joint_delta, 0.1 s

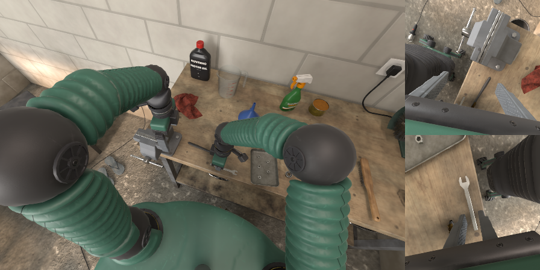R joints -22 40 17 108 -19 35 -37, 403 53 385, 0 0 -100, -100 2 0, 26. L joints 10 3 0 123 0 55 -89, 380 251 560, 0 0 -100, 98 17 0, 102. Torso joints 714. Base. Head 19 59. Camera 97 24 1136, 48 17 -86, 33 -94 0

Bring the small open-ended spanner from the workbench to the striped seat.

R493519492498493483506500
